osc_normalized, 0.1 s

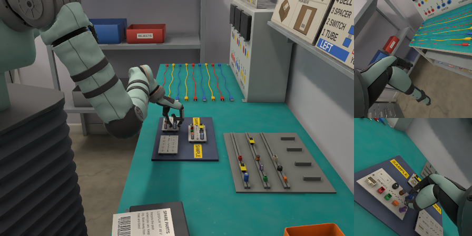R 407 -353 33, 2 -4 -100, 36 -93 4, 7, tips 13 25 104, 13 53 105, 5 37 61. L 554 82 255, 0 0 -100, -100 0 0, 81, tips 13 10 103, 18 -89 104, 3 -89 105. Base. Camera -493 -743 511, 84 35 -42, 38 -92 -2

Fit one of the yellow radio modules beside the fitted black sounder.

[0.000, 0.000, 0.000, 0.000, 0.000, 0.000, 0.70, 0.000, -0.007, 0.004, 0.000, 0.000, 0.000, 0.000, 0.000, 0.000, 0.000, 0.000, 0.000, 0.000, 0.000, 0.000, -1.00, 0.000, 0.000, 0.000, 0.000, 0.000, 0.000, 0.000, 0.000, 0.000, 0.000, 0.000, 0.000]
